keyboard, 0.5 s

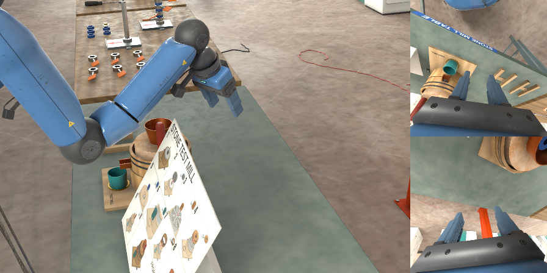R 28 547 1176, 31 89 33, -71 -1 71, 70. L -405 651 1266, 33 93 16, -45 0 89, 40. Base. Camera 805, -2 47 88, 100 4 0

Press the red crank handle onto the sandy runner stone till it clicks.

R> d95 f11 w12 e12
